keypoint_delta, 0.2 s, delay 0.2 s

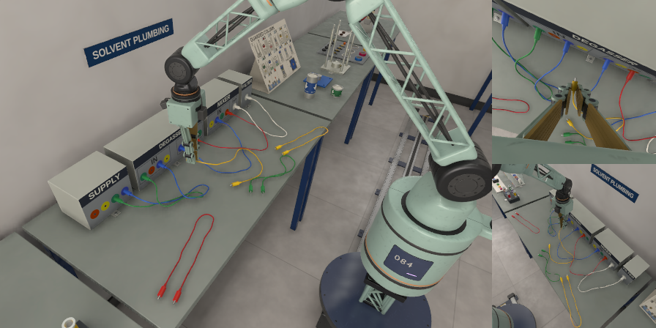R -154 732 888, 2 100 0, 28 0 96, 12. Camera 1651, 3 65 76, 100 -5 0

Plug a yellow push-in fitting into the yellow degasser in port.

R448516508494500514497500487
